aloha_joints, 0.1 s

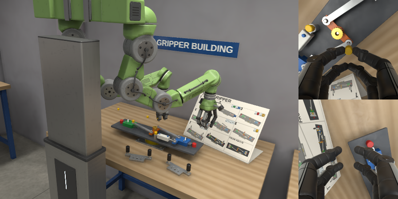R joints 30 -18 68 61 122 146 -68, 421 -403 1011, 1 1 -100, -94 35 0, 23, tips 19 -19 147, 18 19 147, -18 19 147, -18 -19 146. L joints -46 7 39 64 124 143 35, 402 -141 988, 1 0 -100, 70 71 1, 11, tips 18 14 147, 18 -13 147, -18 -6 146, -18 6 146. Torso joints 836. Base. Camera -736 -777 1534, 80 51 -32, 55 -83 4
[-0.797, 0.122, 0.686, 1.121, 2.163, 2.489, 0.615, 0.09, 0.018, 0.014, 0.147, 0.018, -0.013, 0.147, -0.018, -0.006, 0.146, -0.018, 0.006, 0.146, 0.530, -0.307, 1.192, 1.066, 2.128, 2.546, -1.195, 0.18, 0.019, -0.019, 0.147, 0.018, 0.019, 0.147, -0.018, 0.019, 0.147, -0.018, -0.019, 0.146, 0.836, 0.000, 0.000, 0.000]

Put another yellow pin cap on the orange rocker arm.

[-0.770, 0.134, 0.674, 1.112, 2.180, 2.480, 0.607, 0.00, 0.018, 0.006, 0.144, 0.018, -0.001, 0.142, -0.018, 0.002, 0.143, -0.018, -0.002, 0.143, 0.500, -0.283, 1.179, 1.051, 2.118, 2.545, -1.169, 0.18, 0.019, -0.019, 0.147, 0.018, 0.019, 0.147, -0.018, 0.019, 0.147, -0.018, -0.019, 0.146, 0.836, -0.008, -0.005, 0.000]
